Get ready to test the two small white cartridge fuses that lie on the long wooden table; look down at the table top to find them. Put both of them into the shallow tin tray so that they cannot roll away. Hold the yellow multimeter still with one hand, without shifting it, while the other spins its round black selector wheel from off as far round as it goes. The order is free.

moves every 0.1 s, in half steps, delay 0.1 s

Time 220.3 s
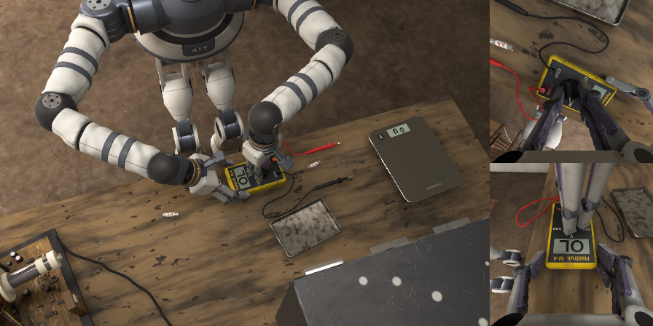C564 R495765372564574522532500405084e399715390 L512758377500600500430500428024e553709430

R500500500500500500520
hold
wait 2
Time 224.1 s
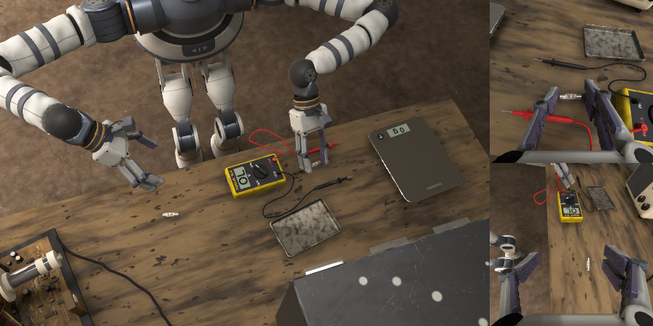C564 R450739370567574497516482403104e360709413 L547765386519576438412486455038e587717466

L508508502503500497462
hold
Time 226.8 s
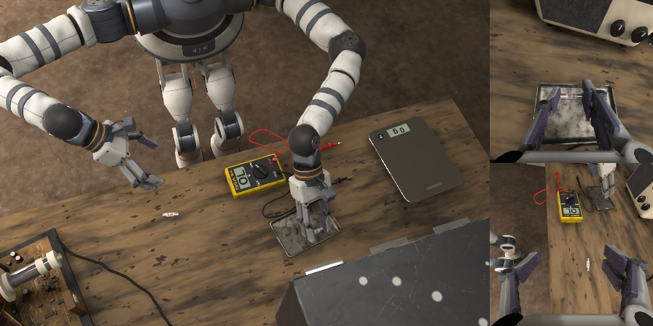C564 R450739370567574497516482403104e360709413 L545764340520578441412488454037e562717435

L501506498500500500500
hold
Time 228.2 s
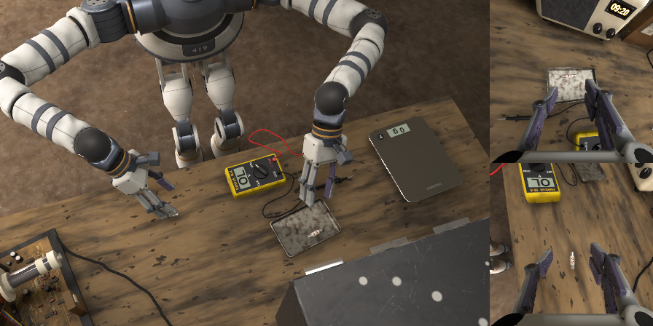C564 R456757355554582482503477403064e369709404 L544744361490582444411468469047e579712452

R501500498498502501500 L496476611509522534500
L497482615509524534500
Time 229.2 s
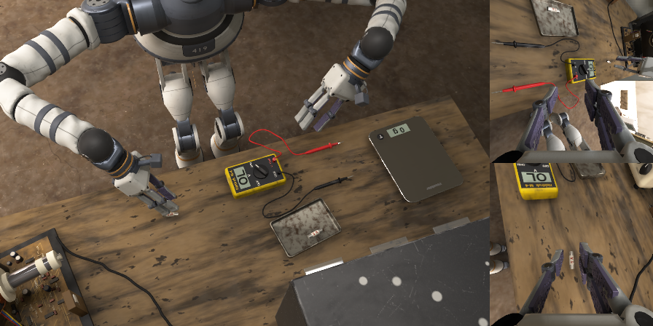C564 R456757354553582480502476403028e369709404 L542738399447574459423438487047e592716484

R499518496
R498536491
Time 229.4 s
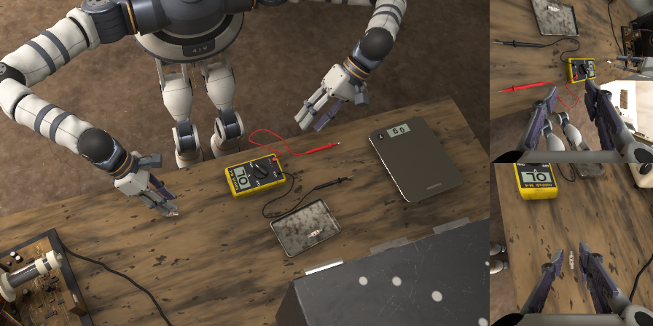C564 R456758354553582480502475403028e370709404 L542738399447574459423438487047e592716484

R498544491
R500538494
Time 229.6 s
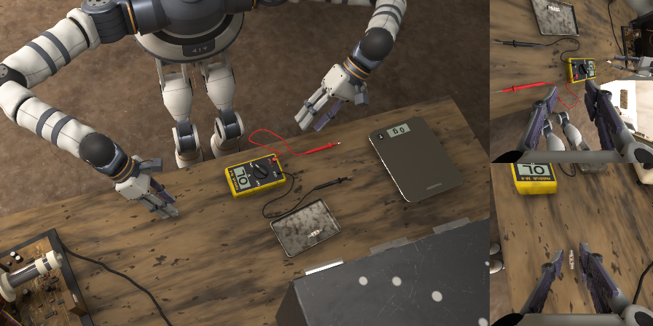C564 R456762353553582480502476403028e370711403 L542739399447574459423438487047e592716484

R499528496
R499520496
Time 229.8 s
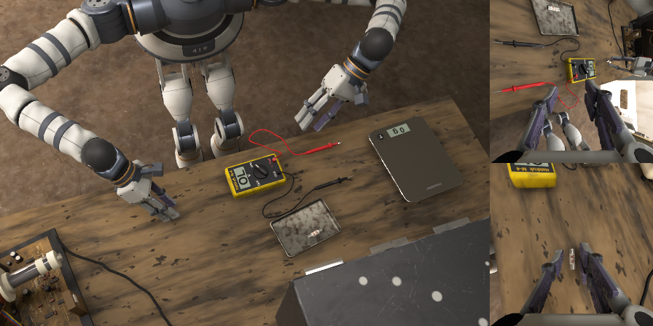C564 R456765353553582480502476403028e370711403 L542738399447574459423438487047e592716484

hold
hold
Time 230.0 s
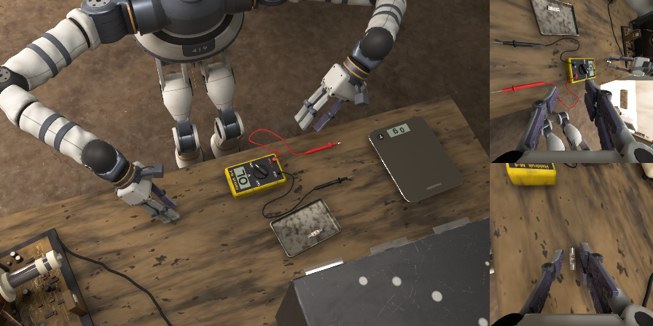C564 R456765353554582480502475403028e370712403 L542738399447574459423438487047e592716484

R501510496499502502473
hold
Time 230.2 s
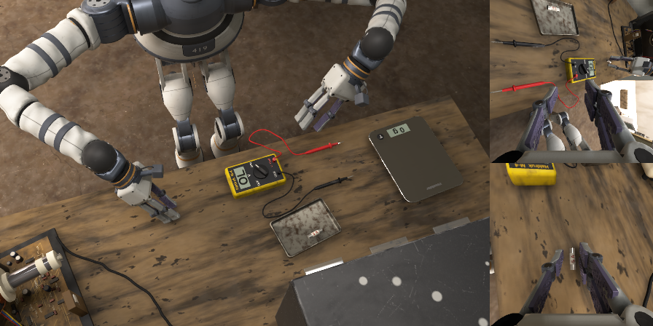C564 R456765353554582480502476403028e370712403 L542739399447574459423438487047e592716484

hold
R499508496500500500500
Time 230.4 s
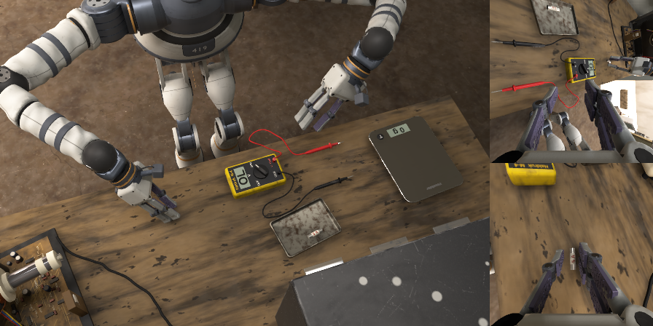C564 R456766352553582480501475403010e370712403 L542739399447574459423438487047e592716484

hold
hold
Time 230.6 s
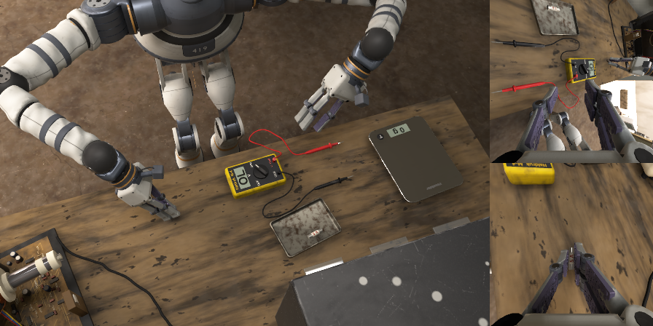C564 R456766352554582480502475403010e370712403 L542739399447574459423438487047e592716484

hold
hold
R506480502
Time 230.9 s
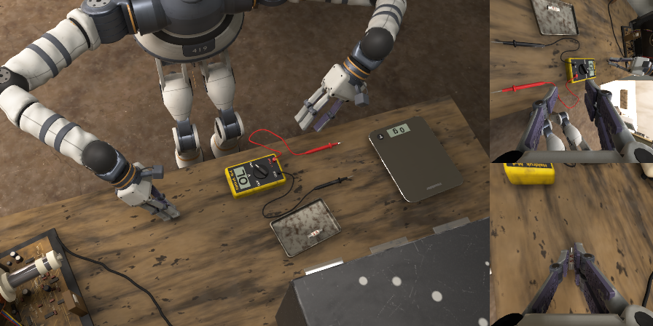C564 R456766352554582480502475403010e370712403 L542739399447574459423438487047e592716484

R516452500
R545428494501500498500
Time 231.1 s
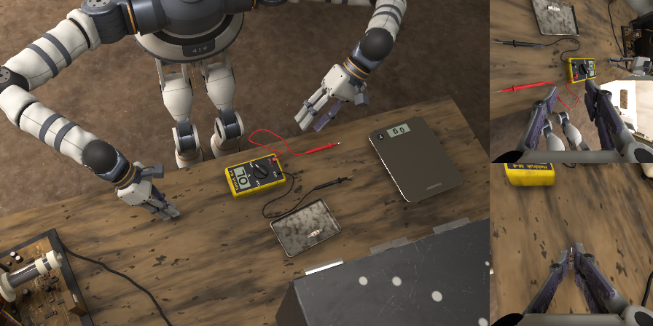C564 R457762352554582480502476403010e371710403 L542739399447574459423438487047e592716484

R575428492e554472470
R599442488499502496500
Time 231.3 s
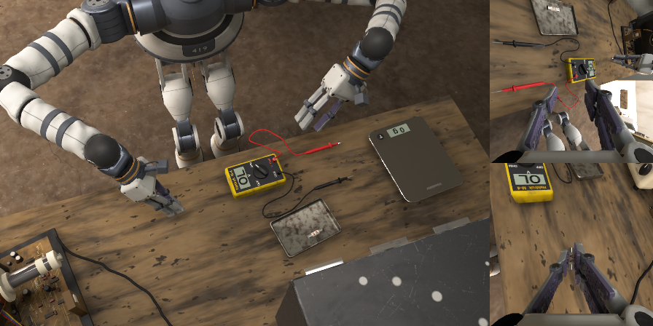C564 R464754351554582481502476403010e376707400 L542738399447574459423438487047e592716484

R611460488
R616474487498502493500
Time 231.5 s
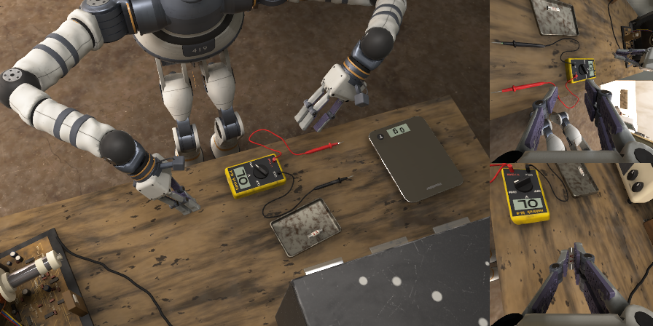C564 R475750350555581481501476403009e385704396 L542738399447574459423438487047e592716484

R618482487498502493500e596490469
R620492488498504493500e601498474 Le501508498
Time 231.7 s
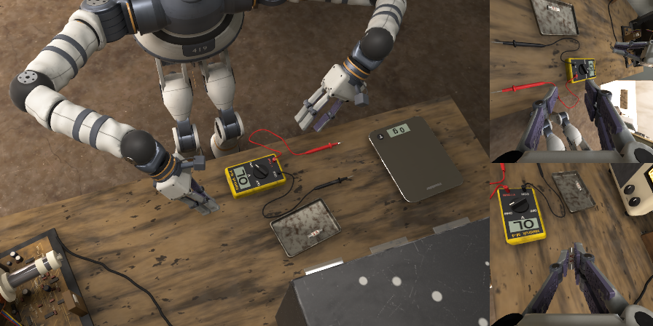C564 R486748349556580480500476403009e395703392 L542738399447574459423438487047e592716484

R620500488e603504481
R622506487498502493500
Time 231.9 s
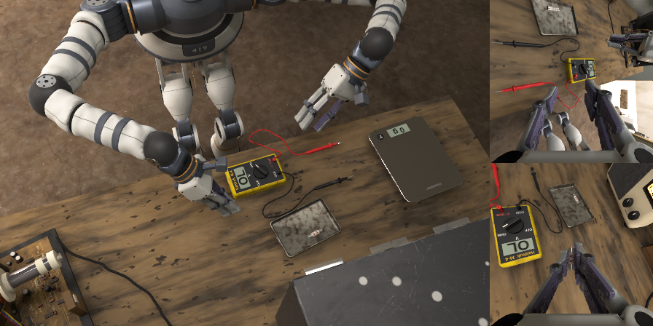C564 R498748348557580480499476403009e406703390 L542739399447574459423438487047e592717483

R620512486498502493500
R616524485498504493500
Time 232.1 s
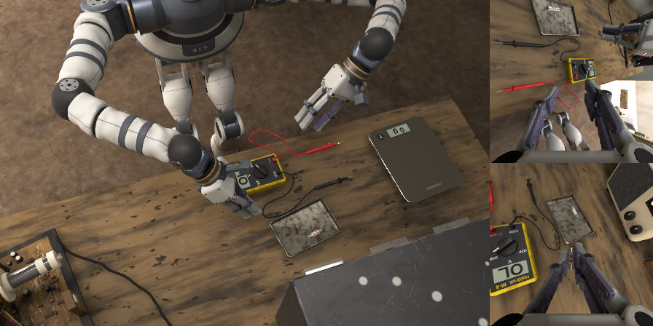C564 R510749346558579480498477403009e417704390 L542738399447574459423438487047e592717483

R612534486498504493500
R591540488
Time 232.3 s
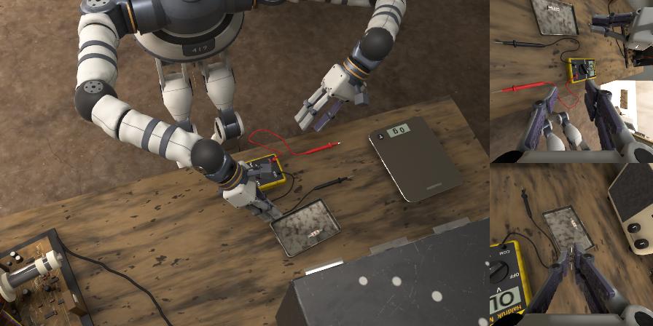C564 R522752345559578480497477403009e429707391 L542738399447574459423438487047e592717483

R563538491
R533526495497502497500
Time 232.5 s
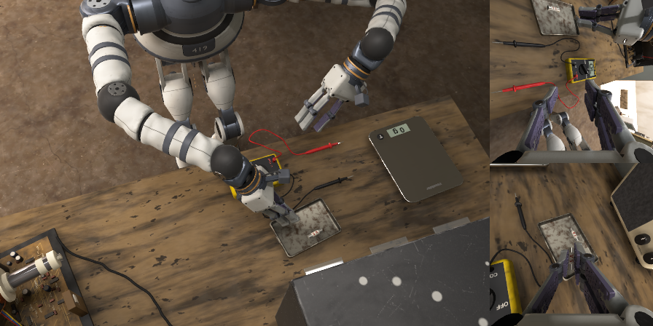C564 R529756345560577480497477403009e437710392 L542739399447574459423438487047e592717483

hold
R501502498
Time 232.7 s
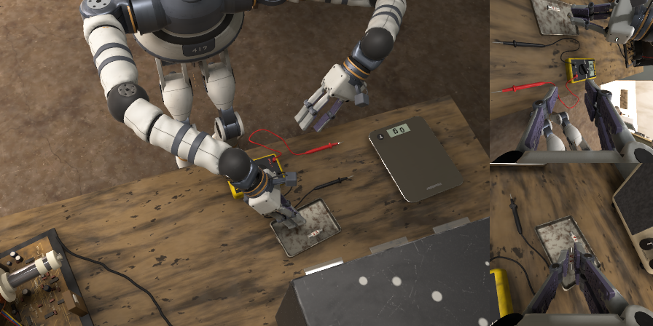C564 R531757344560577478496476403010e438711393 L542738399447574459423438487047e592717483

hold
hold
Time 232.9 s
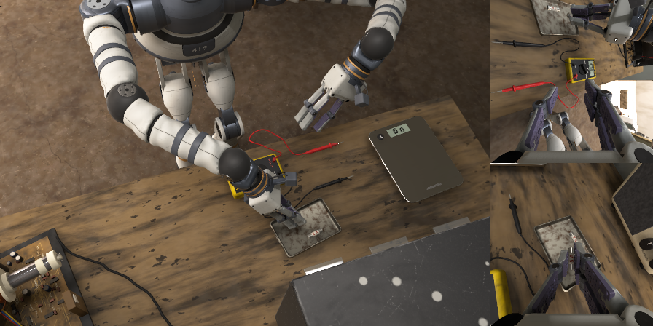C564 R530757344561577478496476403010e438711393 L542738399447574459423438487047e592717483

R502518499e502518499
R505536497
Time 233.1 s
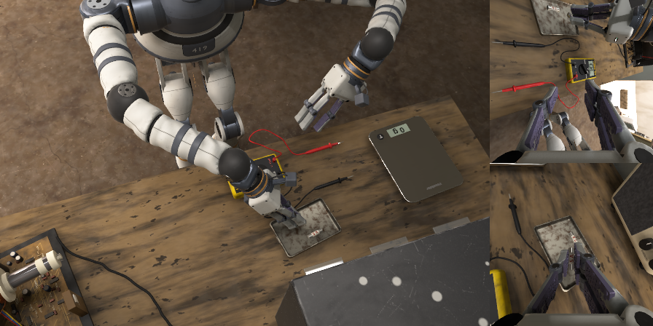C564 R530758344561577478496476403009e439712392 L542738399447574459423438487047e592717483

R505540495
R504526495498500499512
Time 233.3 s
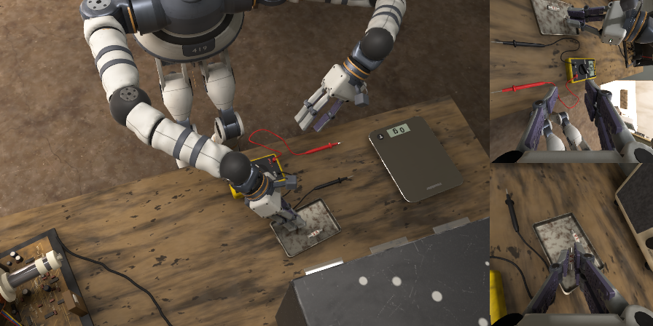C564 R531762344561577478496476403009e439715393 L542739399447574459423438487047e592717483

R501514498
R500506500500500500500
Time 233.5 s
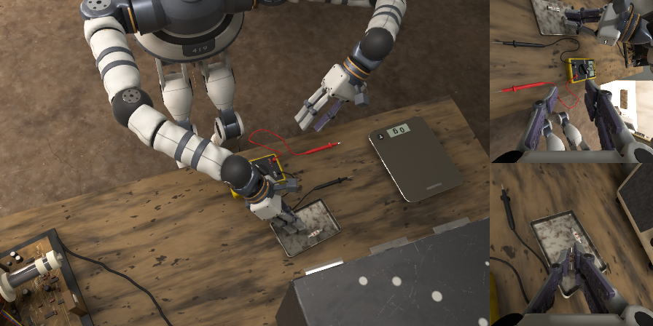C564 R531764343561576478496476403011e440716393 L542738399447574459423438487047e592717483

hold
hold
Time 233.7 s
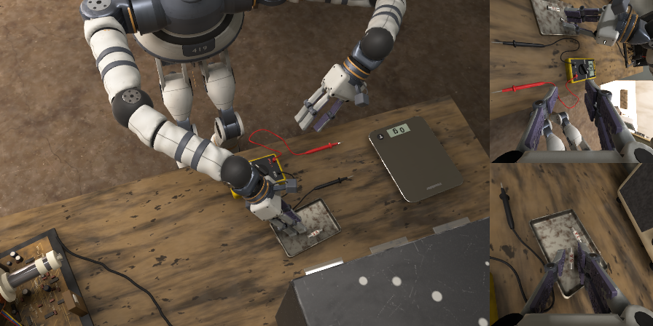C564 R531764343561576478496476403022e440716393 L542738399447574459423438487047e592717483

hold
R497478503
R492456508500500500540
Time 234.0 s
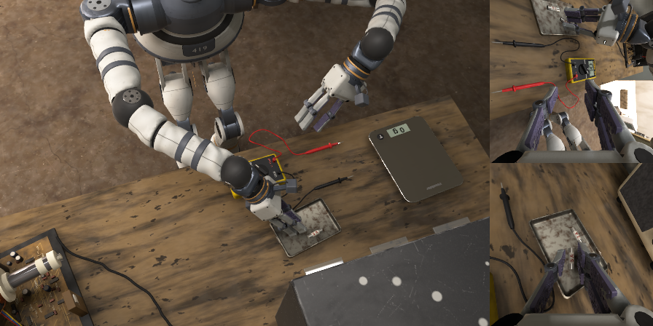C564 R531764344561577478496476403022e439715393 L542739399447574459423438487047e592717483

R481436517500500500540
R470430531501500498540
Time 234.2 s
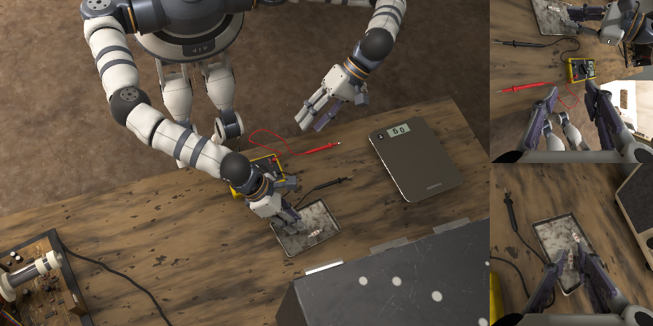C564 R530758345561576478496476403022e436710392 L542738399447574459423438487047e592717483

R459432542499500498540e428450490
R450442550501498498540
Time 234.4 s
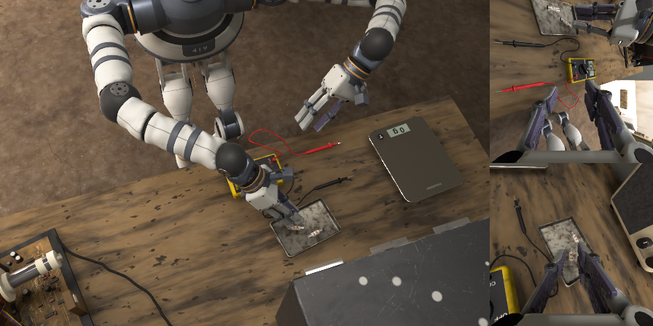C564 R527751348561576477495475403023e429705391 L542738399447574459423438487047e592717483

R444450557501498498536
R443458557
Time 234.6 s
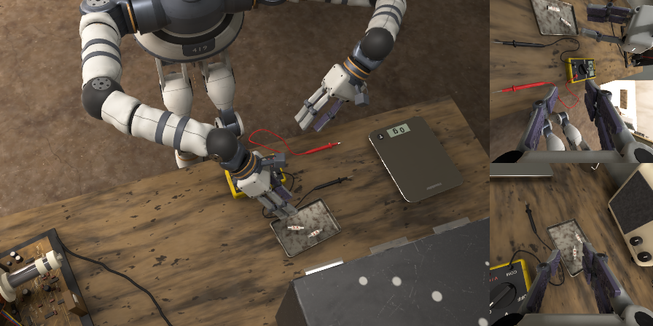C564 R522745353562575477495474403061e421700391 L542738399447574459423438487047e592717484

R449466554
R461476543502498499500e458432524 Le501500498
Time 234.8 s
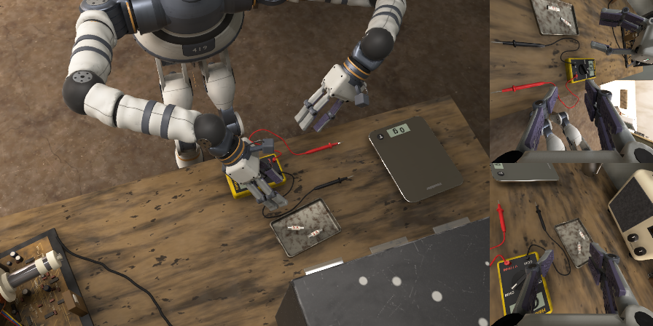C564 R516741359563574477495474404065e414696392 L542739399447574459423438487047e592717484

R478488525e480436526
R490494507502500501500e496468513
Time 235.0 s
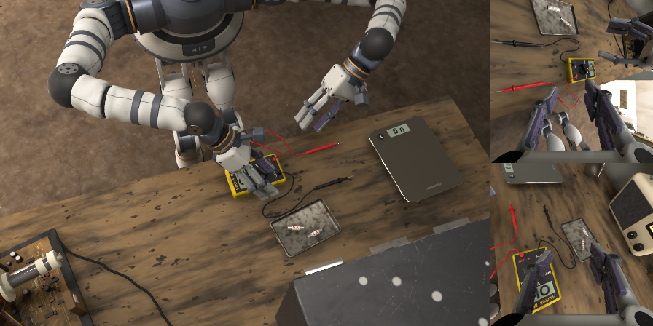C564 R513739363563574477495474403065e411688394 L542739399447574459423438487047e592717483

Re501494502
hold
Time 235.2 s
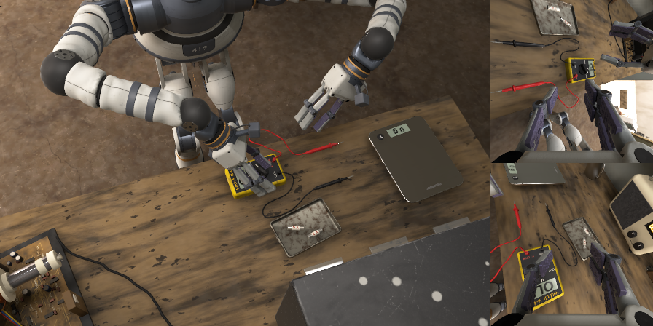C564 R512739363563574477495475403065e411688395 L542738399447574459423438487047e592717483

hold
hold
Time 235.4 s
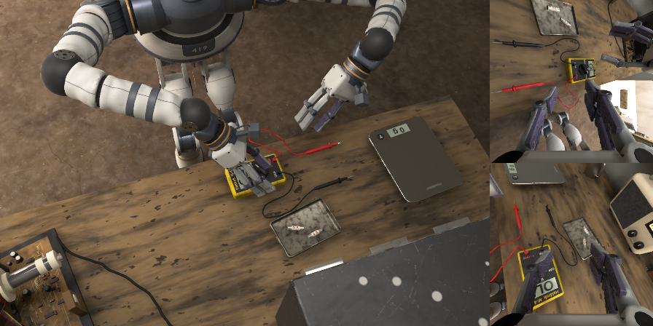C564 R512739363563574477495475403065e411688395 L542738399447574459423438487047e592717484

hold
hold
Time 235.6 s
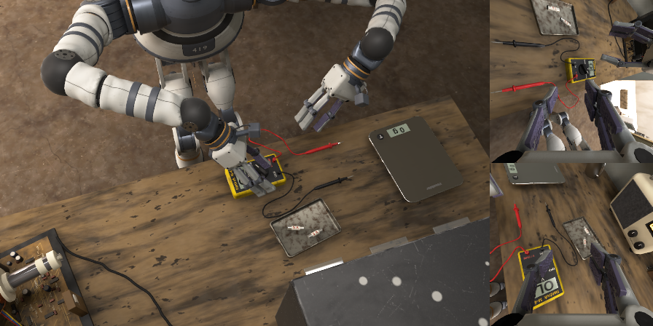C564 R512739363563574478495475403065e411688395 L542739399447574459423438487047e592717484

hold
hold
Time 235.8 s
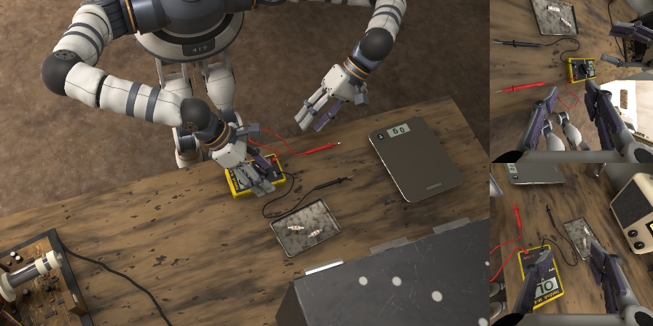C564 R512739363563574478495475403065e411688395 L542739399447574459423438487047e592717484

hold
hold
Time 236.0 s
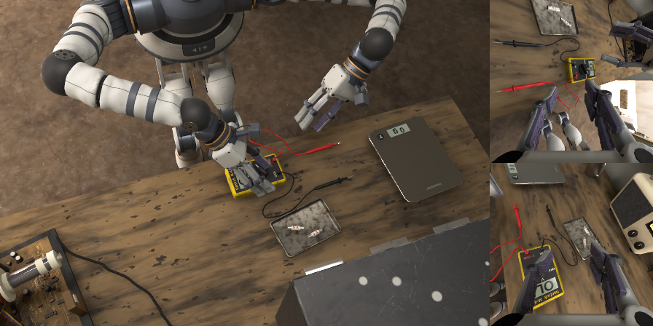C564 R512739363563574478495475403065e411688395 L542738399447574459423438487047e592717484

hold
hold
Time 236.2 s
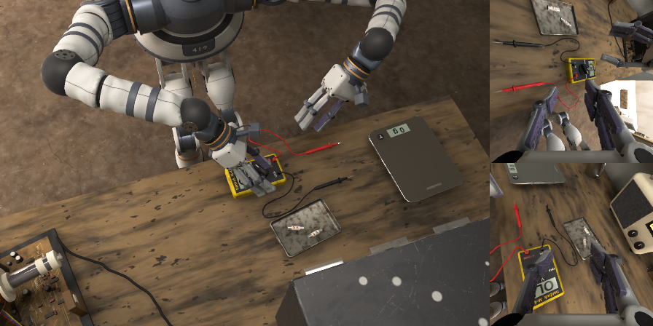C564 R512739363563574478495475403065e411688395 L542738399447574459423438487047e592717484

done
